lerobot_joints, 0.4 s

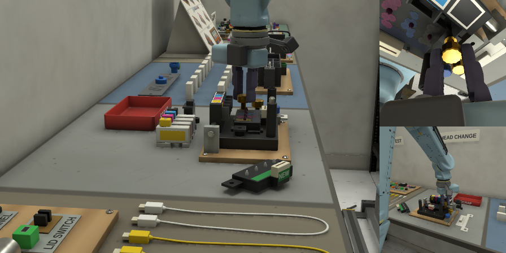R joints 1 10 -3 121 -14 57 -71, 437 -27 924, 0 0 -100, 77 -64 0, 20. Torso joints 399. Base. Camera 406 961 1141, 13 -95 -27, -99 -14 -1
{"j1.pos": 1.5, "j2.pos": 10.3, "j3.pos": -3.1, "j4.pos": 121.3, "j5.pos": -14.0, "j6.pos": 56.6, "j7.pos": -70.7, "grip.pos": 28, "t1.pos": 398.5, "forward.pos": 0.0, "left.pos": 0.0, "turn_left.pos": 0.0}

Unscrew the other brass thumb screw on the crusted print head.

{"j1.pos": 8.0, "j2.pos": 10.4, "j3.pos": 3.0, "j4.pos": 121.1, "j5.pos": -15.7, "j6.pos": 56.7, "j7.pos": -115.5, "grip.pos": 42, "t1.pos": 398.5, "forward.pos": 0.0, "left.pos": -0.1, "turn_left.pos": 0.0}
